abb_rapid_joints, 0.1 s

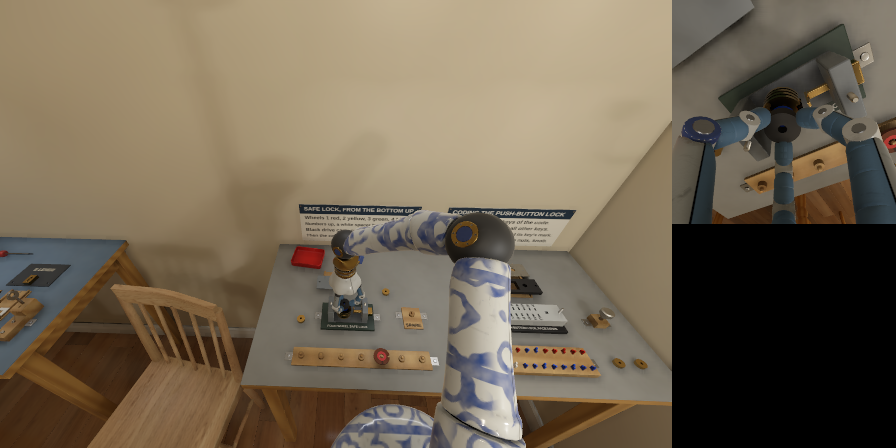R joints 17 54 50 100 -52 53 -155, 518 145 78, 0 -1 -100, -86 -51 0, 27, tips 0 -22 146, 18 10 146, -19 10 146. Torso joints 570. Base. Camera 25 154 805, 77 3 -64, 4 -100 0
MoveAbsJ [17.3,53.9,49.9,99.8,-52.0,52.6,-155.0], vmax, fine, tool0;
g_MoveTo 26.9;
Set_thumb [0.0,-22.0,145.9];
Set_index [18.2,10.4,145.9];
Set_middle [-18.6,10.4,145.8];
Set_torso [570.5];
Set_base [0.0,0.0,0.0];

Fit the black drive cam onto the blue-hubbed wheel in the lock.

MoveAbsJ [17.1,54.3,49.6,99.7,-52.2,52.3,-154.8], vmax, fine, tool0;
g_MoveTo 12.2;
Set_thumb [0.0,-9.7,140.3];
Set_index [4.0,1.0,138.8];
Set_middle [-4.4,1.3,138.7];
